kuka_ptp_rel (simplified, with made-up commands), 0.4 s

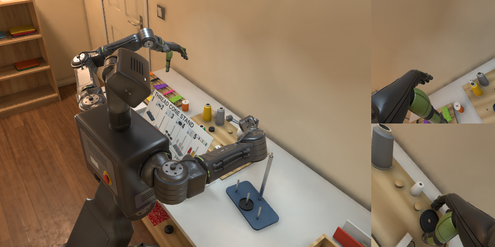R joints 87 9 -116 54 72 -38 53, 667 -39 22, 0 0 -100, 98 20 0, 66, tips 15 6 124, 23 87 125, 6 87 125, -10 40 66, -22 39 59. L joints 100 73 -77 104 71 -66 33, 543 372 330, 26 0 -96, -96 1 -26, 96, tips 15 12 123, 21 -106 124, 4 -106 125, -13 -107 122, -28 -104 102. Torso joints 451. Base. Camera -314 -666 1008, 53 59 -61, 76 -65 2

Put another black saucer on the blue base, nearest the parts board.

R: PTP_REL {A1 -0.01, A2 0.07, A3 0.00, A4 0.05, A5 -0.02, A6 0.03, A7 0.00}
R: GRIP(41.4)
R: SET_thumb({thumb_x -0.1, thumb_y 7.4, thumb_z 0.3})
R: SET_index({index_x 0.3, index_y -8.0, index_z 0.0})
R: SET_middle({middle_x -0.2, middle_y -7.9, middle_z -0.1})
